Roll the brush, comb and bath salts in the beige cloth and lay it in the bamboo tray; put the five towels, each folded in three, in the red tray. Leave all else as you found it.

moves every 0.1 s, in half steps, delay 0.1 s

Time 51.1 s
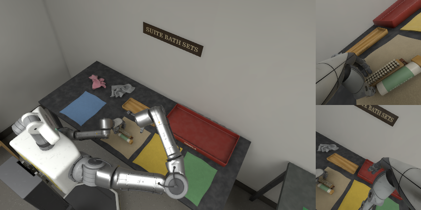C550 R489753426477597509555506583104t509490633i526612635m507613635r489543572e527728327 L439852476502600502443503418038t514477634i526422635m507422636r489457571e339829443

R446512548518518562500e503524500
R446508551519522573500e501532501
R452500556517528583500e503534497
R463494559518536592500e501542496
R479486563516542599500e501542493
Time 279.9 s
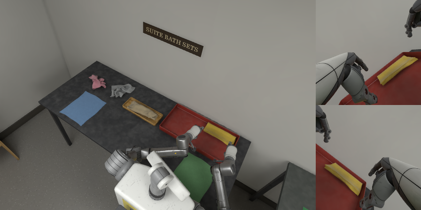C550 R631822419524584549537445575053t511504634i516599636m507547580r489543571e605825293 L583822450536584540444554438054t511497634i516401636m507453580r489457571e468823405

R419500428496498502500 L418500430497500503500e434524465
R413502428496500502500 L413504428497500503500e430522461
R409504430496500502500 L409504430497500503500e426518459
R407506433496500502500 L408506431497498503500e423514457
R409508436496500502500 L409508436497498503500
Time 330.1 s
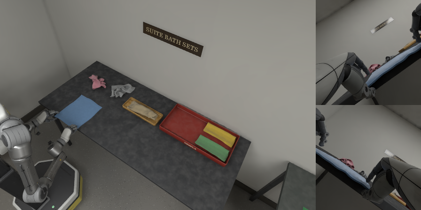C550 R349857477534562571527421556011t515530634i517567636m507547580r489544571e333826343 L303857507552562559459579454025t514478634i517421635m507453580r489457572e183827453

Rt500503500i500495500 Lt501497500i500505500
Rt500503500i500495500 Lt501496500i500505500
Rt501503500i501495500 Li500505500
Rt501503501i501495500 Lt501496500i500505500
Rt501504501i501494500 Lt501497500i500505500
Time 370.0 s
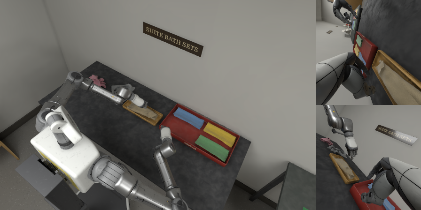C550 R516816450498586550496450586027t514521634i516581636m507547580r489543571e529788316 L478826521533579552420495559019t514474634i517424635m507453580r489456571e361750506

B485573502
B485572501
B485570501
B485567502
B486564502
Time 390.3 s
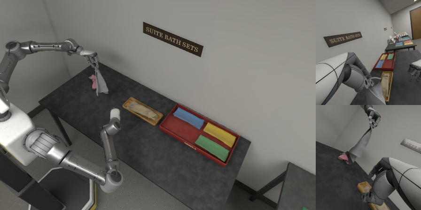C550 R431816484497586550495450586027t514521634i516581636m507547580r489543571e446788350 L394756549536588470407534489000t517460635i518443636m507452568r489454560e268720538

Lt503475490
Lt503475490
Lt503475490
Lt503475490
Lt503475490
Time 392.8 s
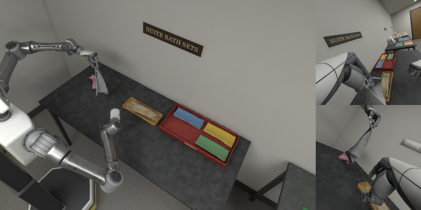C550 R431816484497586550495450586027t514521634i516581636m507547580r489543571e446788350 L394756549536588470407534489000t517460635i518443636m507452568r489454560e268720538

Lt503475490
Lt503475490
Lt503475490
Lt503475490
Lt503475490
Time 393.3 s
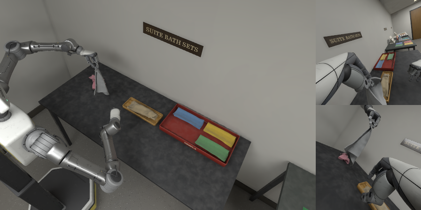C550 R431816484497586550495450586027t514521634i516581636m507547580r489543571e446788350 L394756549536588470407534489000t517460635i518443636m507452568r489454560e268720538

Lt503475490
Lt503475490
Lt503475490
Lt503475490
Lt503475490
Lt503475490
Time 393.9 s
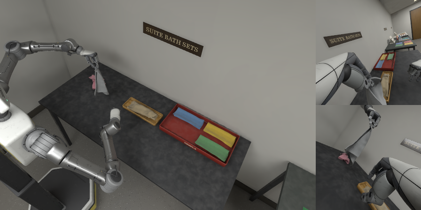C550 R431816484497586550495450586027t514521634i516581636m507547580r489543571e446788350 L394756549536588470407534489000t517460635i518443636m507452568r489454560e268720538

Lt503475490
Lt503475490
Lt503475490
Lt503475490
Lt503475490
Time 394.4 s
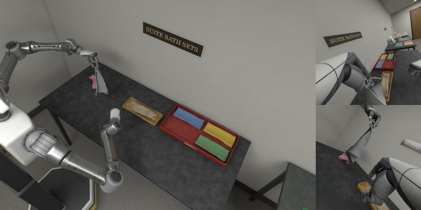C550 R431816484497586550495450586027t514521634i516581636m507547580r489543571e446788350 L394756549536588470407534489000t517460635i518443636m507452568r489454560e268720538

Lt503475490
Lt503475490
Lt503475490
Lt503475490
Lt503475490
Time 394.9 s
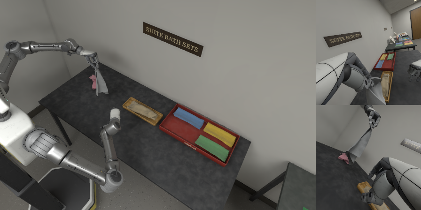C550 R431816484497586550495450586027t514521634i516581636m507547580r489543571e446788350 L394756549536588470407534489000t517460635i518443636m507452568r489454560e268720538

Lt503475490
Lt503475490
Lt503475490
Lt503475490
Lt503475490
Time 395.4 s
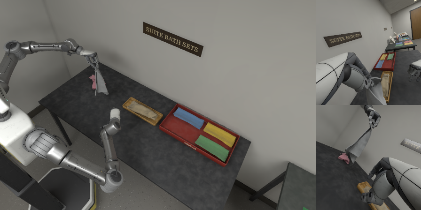C550 R431816484497586550495450586027t514521634i516581636m507547580r489543571e446788350 L394756549536588470407534489000t517460635i518443636m507452568r489454560e268720538

Lt503475490
Lt503475490
Lt503475490
Lt503475490
Lt503475490
Lt503475490
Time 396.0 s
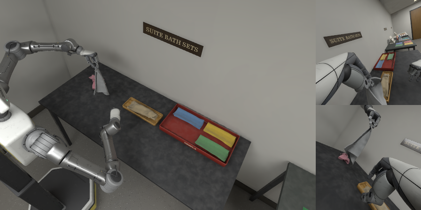C550 R431816484497586550495450586027t514521634i516581636m507547580r489543571e446788350 L394756549536588470407534489000t517460635i518443636m507452568r489454560e268720538

Lt503475490
Lt503475490
Lt503475490
Lt503475490
Lt503475490
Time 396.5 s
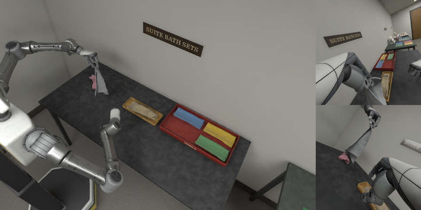C550 R431816484497586550495450586027t514521634i516581636m507547580r489543571e446788350 L394756549536588470407534489000t517460635i518443636m507452568r489454560e268720538

Lt503475490
Lt503475490
Lt503475490
Lt503475490
Lt503475490
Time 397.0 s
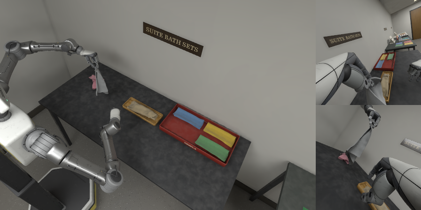C550 R431816484497586550495450586027t514521634i516581636m507547580r489543571e446788350 L394756549536588470407534489000t517460635i518443636m507452568r489454560e268720538

Lt503475490
Lt503475490
Lt503475490
Lt503475490
Lt503475490
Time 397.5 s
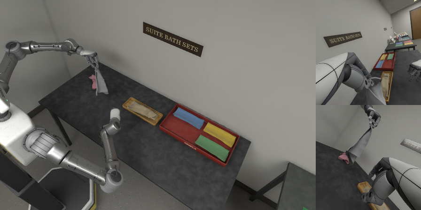C550 R431816484497586550495450586027t514521634i516581636m507547580r489543571e446788350 L394756549536588470407534489000t517460635i518443636m507452568r489454560e268720538

Lt503475490
Lt503475490
Lt503475490
Lt503475490
Lt503475490
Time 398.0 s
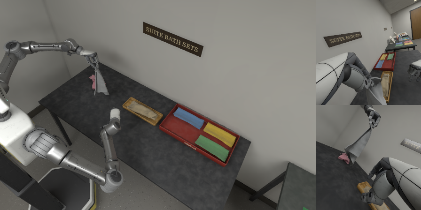C550 R431816484497586550495450586027t514521634i516581636m507547580r489543571e446788350 L394756549536588470407534489000t517460635i518443636m507452568r489454560e268720538

Lt503475490
Lt503475490
Lt503475490
Lt503475490
R496496499499500504500 L496498496500502500500t503475490
R494496500500500508500 L494498494500506500500t503475490
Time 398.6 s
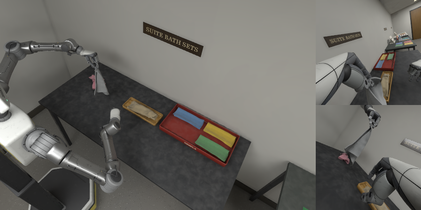C550 R431816484497586550495450586027t514521634i516581636m507547580r489543571e446788350 L394756549536588470407534489000t517460635i518443636m507452568r489454560e268720538

R493494502500502508500 L493498493500506500500t503475490
R493494502499502510500 L493498493500506500500t503475490
R493494502499502513500 L491496492500508500500t503475490
R492494503500502517500 L491496489500512500500t503475490e510508501
R490492504500502520500 L490496488500514500500t503475490
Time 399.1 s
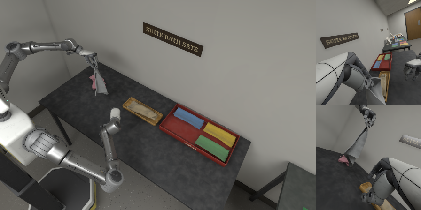C550 R429815485487586550503450587027t514521634i516581636m507547580r489543571e447787351 L392755547534588467406534496000t517460635i518443636m507452568r489454560e268722538

R490490504499502524500 L490496488500516500500t503475490
R487490505499502527500 L487498485500516500500t503475490
R486490506499504527500 L487496485500518500500t503475490
R486490506499504527500 L486496486500518500500t503475490
R487490505499502530500 L485496483499520501500t503475490
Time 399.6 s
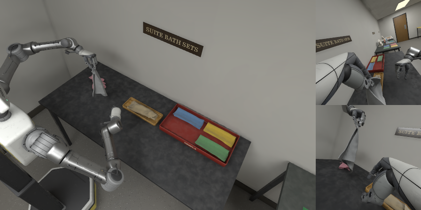C550 R426813487471582550515453587027t514521634i516581636m507547580r489543571e447787352 L390755543529588463407534509000t517460635i518443636m507452568r489454560e269724538

R487492505499502530500 L487496485500520500500t503475490
R485492505498504528500 L488496483500520500500t503475490
R485490505498504528500 L485496483500518500500t503475490
R485490505499504530500 L485496483500518500500t503475490
R485492505501502528500 L485498483500518500500t503476491
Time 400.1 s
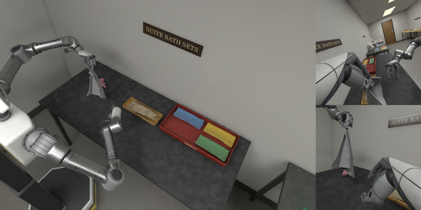C550 R422810488451572549530460587027t514521634i516581636m507547580r489543571e447787353 L387754539522588459410535525000t517459635i518443636m507452568r489454560e272728539

R485492505501502528500 L487496485499520501500t503476491
R486492506498504528500 L487496485499520501500t503476491
R486492506498504528500 L487496485500518500500t503476491e523502499
R485492505499504530500 L487496482500518500500t503476490e523502499
R485492505499504530500 L485496483500520500500t503476490e524504498
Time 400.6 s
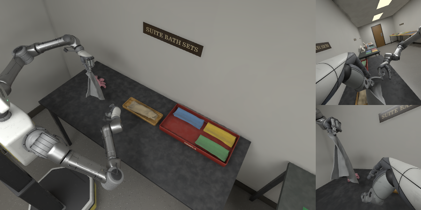C550 R418808490435557550541471586027t514521634i516581636m507547580r489543571e446790354 L383754536515588456415534540000t517459635i518443636m507452568r489454560e275729539

R485492505499502527500 L485496483500520500500t503476491e523500497
R485494505499502527500 L487496485500518500500t503476491e524500498
R485492505499504530500 L488496483500518500500t503476491e524506498
R485492505498504528500 L488496483500518500500t503476491
R485494505498502526500 L487498485499516501500t503476491
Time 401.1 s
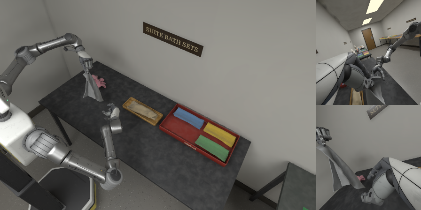C550 R414806492424539552550484585027t514521634i516581636m507547580r489543571e444793355 L380754531508588454423535554000t517459635i518443636m507452568r489454560e279730538

R485494505501502523500 L487496488500516500500t503476491
R487494505500502520500 L490498488500514500500t503476490
R489496503499502518500 L491498489501512501500t503476490
R490496502499502516500 L491496489501510501500t503476490
R492496500499502513500 L491496492500508500500t503476491
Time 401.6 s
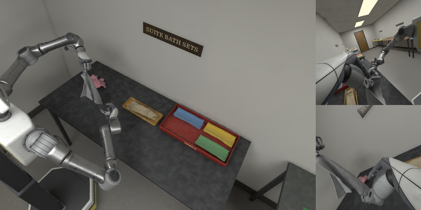C550 R411805493419524553554495584027t514521634i516581636m507547580r489543571e442797356 L378753529501589454430534563000t517459635i518443636m507452568r489454560e282730538

R492496500500502508500 L493498493500506500500t503476491
R493496502502502507500 L494498494500506500500t503476491
R493498502500500506500 L494498494500506500500t503476490
R494498500499500504500 L496498496t503476490
Lt503476490
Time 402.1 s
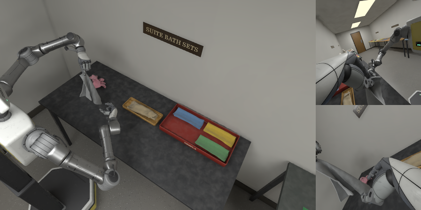C550 R410804493418518554555500584027t514521634i516581636m507547580r489543571e440800356 L377753527499588453434534567000t517458635i518443636m507452568r489454560e284731538

Lt503476491
Lt503476491
Lt503476491
Lt503476490
Lt503476490
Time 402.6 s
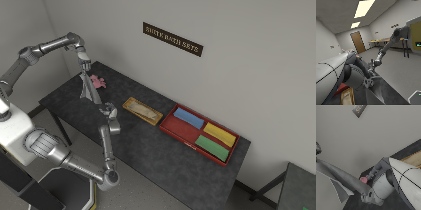C550 R410804493418518554555500584027t514521634i516581636m507547580r489543571e439800356 L377753527498588453434534567000t517458635i518442636m507452568r489454560e284731538

R496498499 Lt503476490
Lt503476490
Lt503476490
R497498500 Lt503476490
Lt503476490
Lt503476491i505524490
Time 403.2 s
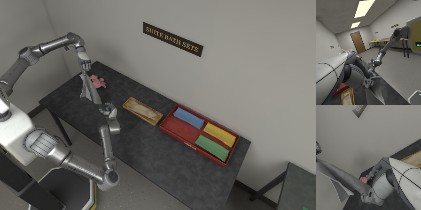C550 R409804494418518554555500584027t514521634i516581636m507547580r489543571e439801356 L377753527498588453434534567000t517458635i518443636m507452568r489454560e284731538

Lt503476491
Lt503476490
Lt503476490i505525489
Lt503475490
Lt503475490
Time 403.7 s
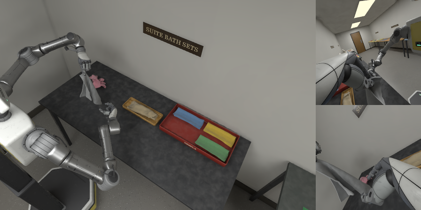C550 R409804494418518554555500584027t514521634i516581636m507547580r489543571e439801357 L377753527498588453434534567000t517459635i518443636m507452568r489454560e284731538

Lt503475490
Lt503475490
Lt503475490
Lt503475490
Lt503475490
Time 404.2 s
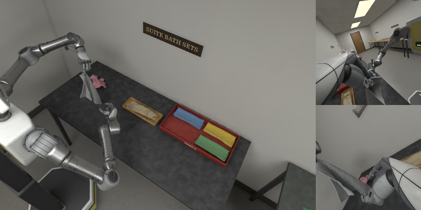C550 R409804494418518554555500584027t514521634i516581636m507547580r489543571e439801357 L377753527498588453434534567000t517459635i518443636m507452568r489454560e284731538

Lt503475490
Lt503475490
Lt503475490
Lt503475490
Lt503475490
Lt503475490
Lt503475490
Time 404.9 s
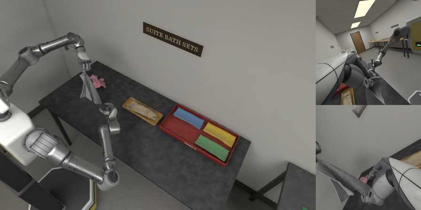C550 R409804494418518554555500584027t514521634i516581636m507547580r489543571e439801357 L377753527498588453434534567000t517459635i518443636m507452568r489454560e284731538

Lt503475490
Lt503475490
Lt503475490
Lt503475490
Lt503475490
R494498500t501505500i500496500 Lt503475490
R489498506t501506500i500494500 Lt503475490
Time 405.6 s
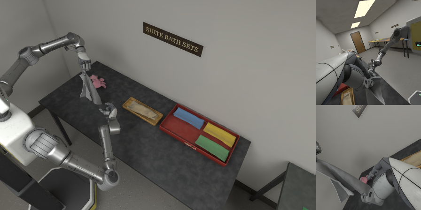C550 R409804494418518554555500584027t514521634i516581636m507547580r489543571e439801357 L377753527498588453434534567000t517459635i518443636m507452568r489454560e284731538

R480500512500502500500i500494500 Lt503475490
R471502516t500501500i500497500 Lt503475490
R462502522500504500500t500505499i500493499 Lt503475490
R453504529500504500500t500501500i500498500 Lt503475490
R448506531500506500500t500501500i500497500 Lt503475490
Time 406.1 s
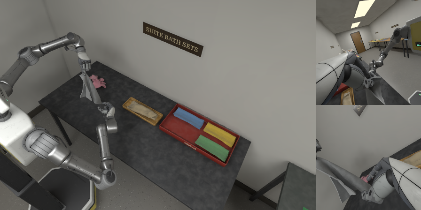C550 R404804497418518555556500583018t515527634i517574636m507547580r489543571e432810361 L377753527498588453434534567000t517459635i518443636m507452568r489454560e284731538

R448506531t500508499i501491498m500500498r500500498 Lt503475490
R453504529500504500500t500501500i499500500m500500501r500500501 Lt503475490
R455504529500506500500i499502500m500500501r500500501 Lt503475490
R458504526r500500501 Lt503475490
R461504524i500502500 Lt503475490
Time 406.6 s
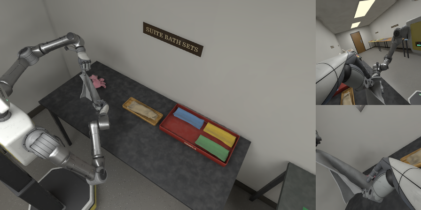C550 R391807506421518559560501580013t515530634i516571635m507547580r489543572e412825372 L377753527498588453434534567000t517459635i518443636m507452568r489454560e284731538

R464504523 Lt503475490
R468506522 Lt503475490
R471504519 Lt503475490
R473504516 Lt503475490
R478502515 Lt503475490
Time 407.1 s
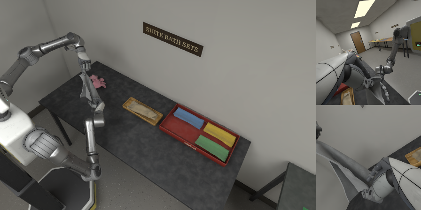C550 R382808513421518559560500580014t515529634i516572635m507547580r489543571e404829379 L377753527499588453434534567000t517459635i518443636m507452568r489454560e284731538

R483502512 Lt503475490
R489502506 Lt503475490
R493500502 Lt503475490
R494498500 Lt503475490
Lt503475490
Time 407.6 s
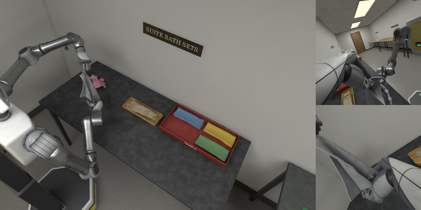C550 R379809515421518559560500580014t515529634i516572635m507547580r489543571e402830381 L377753527499588453434534567000t517459635i518443636m507452568r489454560e284731538

Lt503475490
Lt503475490
Lt503475490
Lt503475490
Lt503475490
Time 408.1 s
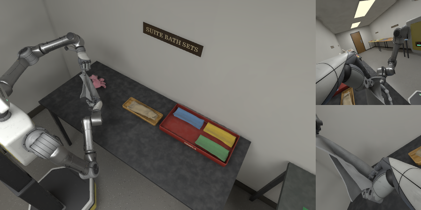C550 R379809515421518559560500580014t515529634i516572635m507547580r489543571e401830381 L377753527499588453434534567000t517459635i518443636m507452568r489454560e284731538

R503500497 Lt503475490
Lt503475490
R500498497 Lt503475490
Lt503475490
Lt503475490
Rt500501500i500499500 Lt503475490
Rt501505500i500496500 Lt503475490
Lt503475490
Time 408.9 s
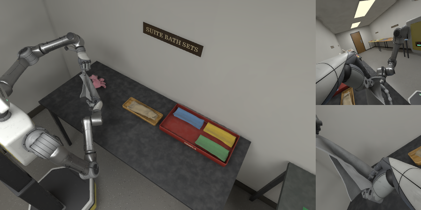C550 R379809515421518559560500580014t515530634i516572635m507547580r489543571e402830381 L377753527499588453434534567000t517459635i518443636m507452568r489454560e284731538

Ri500496500 Lt503475490
Rt500503500i500496500 Lt503475490
Rt500503500i500496500 Lt503475490
Ri500495500 Lt503475490
Rt501503500i501495500 Lt503475490
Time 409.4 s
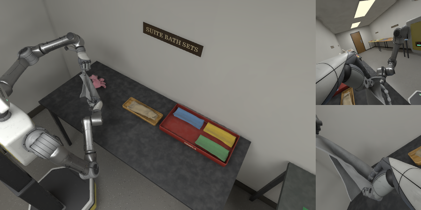C550 R379809515421518559560500580005t516535634i517566635m507547580r489543571e402830381 L377753527499588453434534567000t517459635i518443636m507452568r489454560e284731538

Rt501503500i501495500 Lt503475490
Rt501503500i501495500 Lt503475490
Rt500503500i500495500 Lt503475490
Rt500503501i500495500 Lt503475490
Rt501504500i501495499 Lt503475490
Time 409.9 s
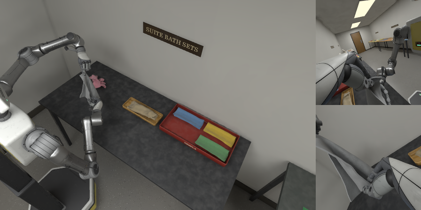C550 R379809515421518559560500580000t517539634i517559636m507547580r489543571e402830381 L377753527499588453434534567000t517459635i518443636m507452568r489454560e284731538

Rt501506500i501493499 Lt503475490
Rt501508499i501493498 Lt503475490
Rt501507498 Lt503475490
Rt502517494i503484494m500500497r500501498 Lt503475490
Rt503525491i504476490r500500497 Lt503475490
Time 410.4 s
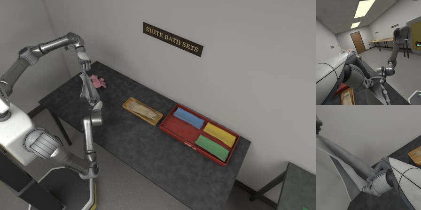C550 R379809515421518559560500580000t517539635i518558636m507547580r489544571e402830381 L377753527499588453434534567000t517459635i518443636m507452568r489454560e284731538

Rt503527490i504474489m500500496r500500497 Lt503475490
Rt503526490i504474489m500500497r500500497 Lt503475490
Rt503526490m500500497r500500497 Lt503475490
Rt503526490m500500497r500500497 Lt503475490
Rt503526490m500500497r500500497 Lt503475490
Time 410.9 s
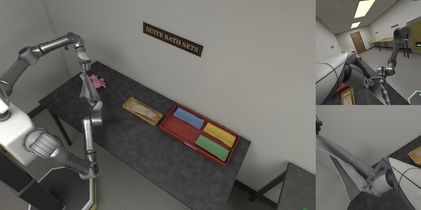C550 R379809515421518559560500580000t517540636i518557636m507547575r489544566e402830381 L377753527499588453434534567000t517459635i518443636m507452568r489454560e284731538

Rt503526490m500500497r500501497 Lt503475490
Rt503526490m500500497r500501497 Lt503475490
Rt503526490m500500497r500501497 Lt503475490
Rt503527490m500500497r500501498 Lt503475490
Rt503526490m500501498 Lt503475490
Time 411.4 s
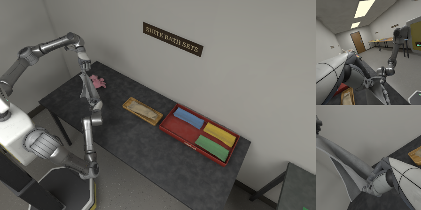C550 R379809515421518559560500580000t517540636i518557636m507547569r489545561e402830381 L377753527499588453434534567000t517459635i518443636m507452568r489454560e284731538

Rt503526490m500501498r500502499 Lt503475490
Rt503526490m500501499 Lt503475490
Rt503527490 Lt503475490
Rt503526490 Lt503475490
Rt503526490 Lt503475490
Rt503526490 Lt503475490
Rt503526490 Lt503475490
Rt503526490 Lt503475490
Rt503526490 Lt503475490
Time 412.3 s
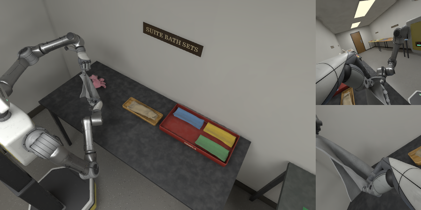C550 R379809515421518559560500580000t517540636i518557636m507548568r489547560e402830381 L377753527499588453434534567000t517459635i518443636m507452568r489454560e284731538

Rt503526490 Lt503475490
Rt503526490 Lt503475490
Rt503526490 Lt503475490
Rt503526490 Lt503475490
Rt503526490 Lt503475490
Rt503526490 Lt503475490
Rt503526490 Lt503475490
Rt503526490 Lt503475490
